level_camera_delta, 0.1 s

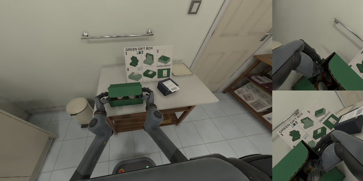R 33 476 417, -69 23 68, 70 0 71, 25, tips 16 26 124, 26 70 124, 6 67 125, -13 41 63. L -182 473 387, 48 23 85, 87 1 -49, 6, tips 18 -35 124, 24 -57 125, 6 -57 125, -13 -42 59. Base. Head -8 48. Camera 579, 0 74 67, 100 0 0

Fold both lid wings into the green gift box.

R506501480500500500505t501497500i500501501m500503500r500499503 L502502500499501500495t501493498i499505498m500503499r500501500
